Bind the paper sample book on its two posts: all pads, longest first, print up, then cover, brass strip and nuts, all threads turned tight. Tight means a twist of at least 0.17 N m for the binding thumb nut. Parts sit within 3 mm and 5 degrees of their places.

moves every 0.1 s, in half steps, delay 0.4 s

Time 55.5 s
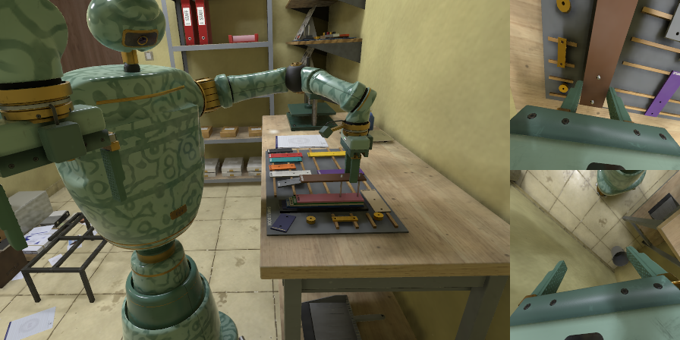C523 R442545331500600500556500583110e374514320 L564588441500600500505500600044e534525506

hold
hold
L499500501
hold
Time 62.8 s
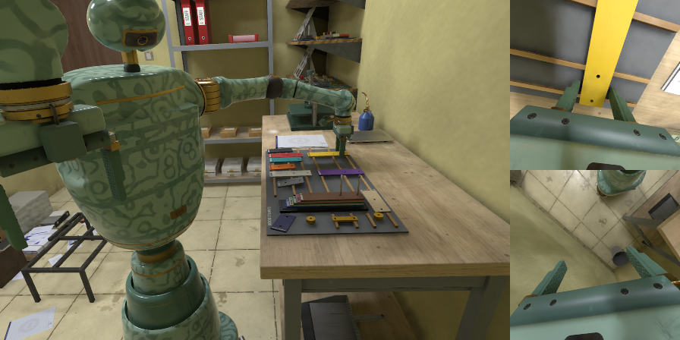C523 R442545331500600500556500583110e374514320 L585609543500600500504500600050e514537547

L500460497
L498434487
L495416476
L491416462
L489424444
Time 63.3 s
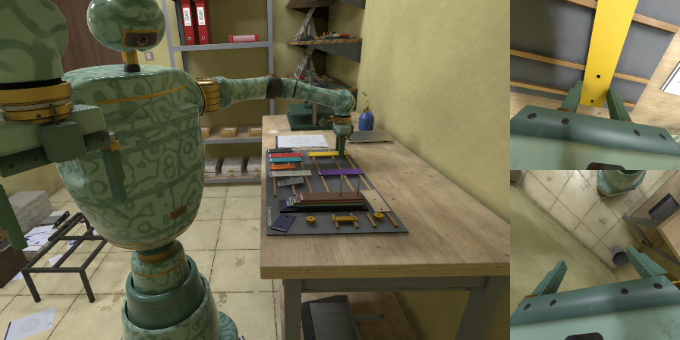C523 R442545331500600500556500583110e374514320 L585608543500600500504500600044e514537548

L486440426
L482454409
L478470396
L476484389
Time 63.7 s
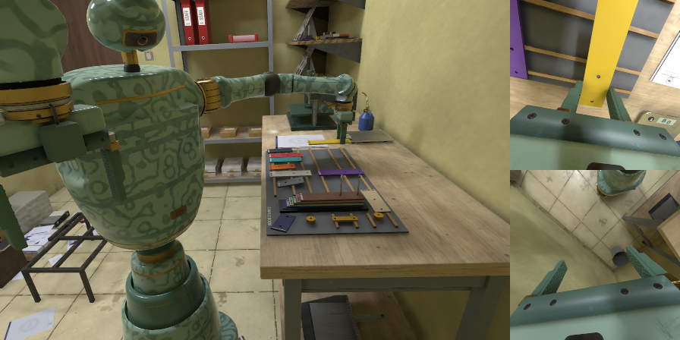C523 R442545331500600500556500583110e374514320 L584592538501600500504500600044e512535550

L476494387
L476498387e528486469
L476500387
L476500387
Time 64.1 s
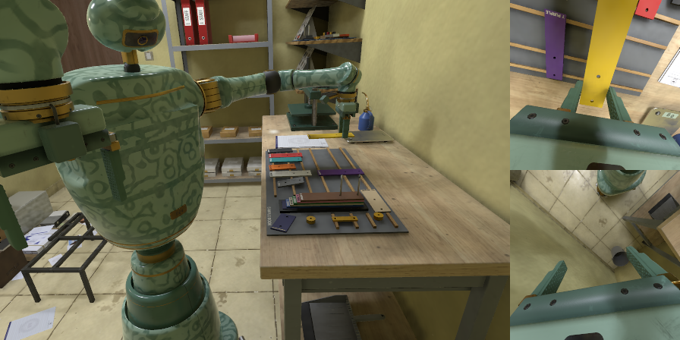C523 R442545331500600500556500583110e374514320 L580582520501600500504500600044e514533548

L474502388
L476500389
L476498389
L476498389
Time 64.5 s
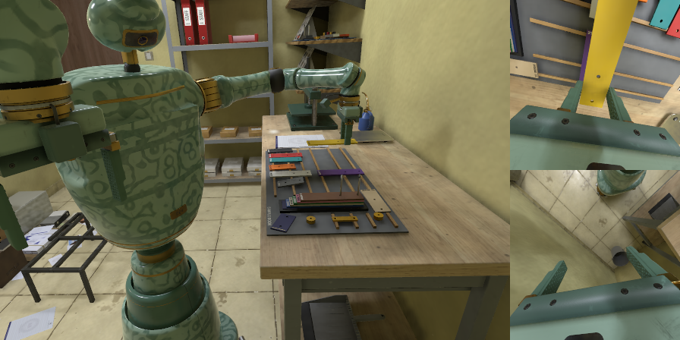C523 R442545331500600500556500583110e374514320 L575581496500600500504500600044e519531541

L476500389
L476500392
L479502403499502499500
L482506419
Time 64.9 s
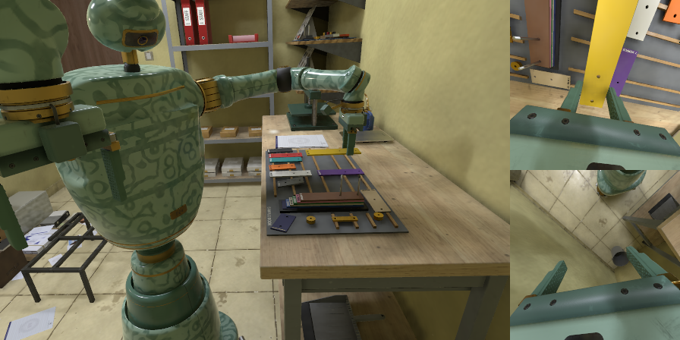C523 R442545331500600500556500583110e374514320 L571581473500600500504500600044e526529530

L487512440
L492516464
L495514482
hold
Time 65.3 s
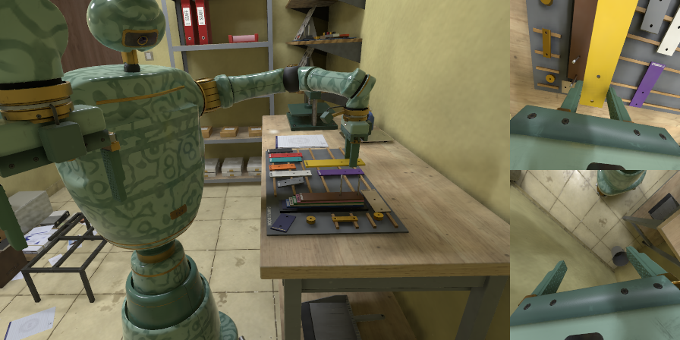C523 R442545331500600500556500583110e374514320 L566581450500600500504500600044e532527514

hold
hold
L499502501
L500506503
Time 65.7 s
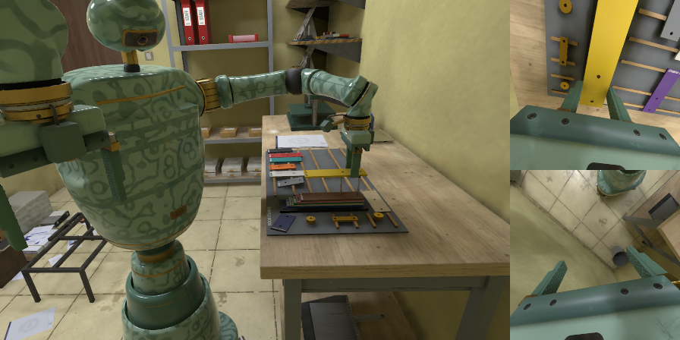C523 R442545331500600500556500583110e374514320 L564584441500600500504500600044e534528507

L500510503500498500500
L500510500
L500510500
L500510500
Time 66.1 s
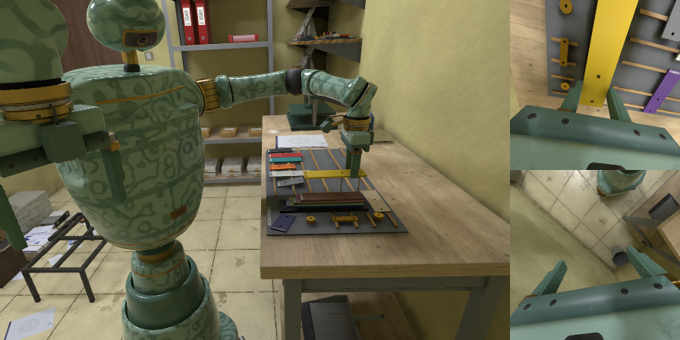C523 R442545331500600500556500583110e374514320 L564585441500600500505500600044e534528507

L499510501
L499510501
L499500501
hold
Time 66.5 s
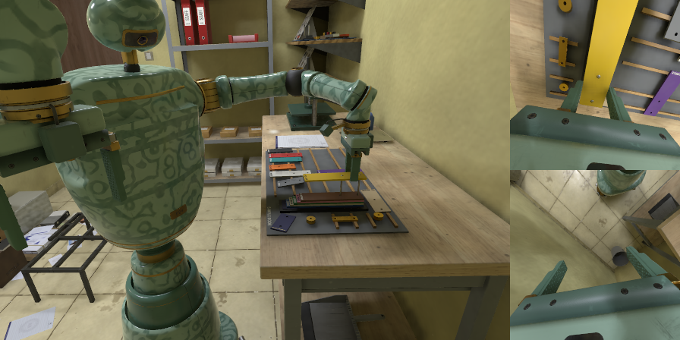C523 R442545331500600500556500583110e374514320 L564587441500600500504500600044e534529507

hold
L500498500
hold
hold
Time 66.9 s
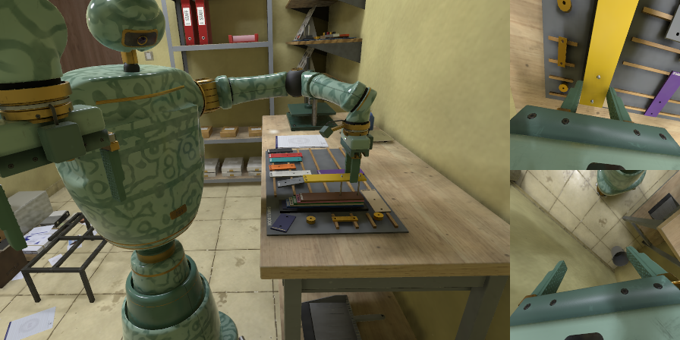C523 R442546331500600500556500583110e374514320 L564588441500600500504500600044e534530507

L499496501
L499494501
L499496501500502500500
L499502501
L499508501
L499510501
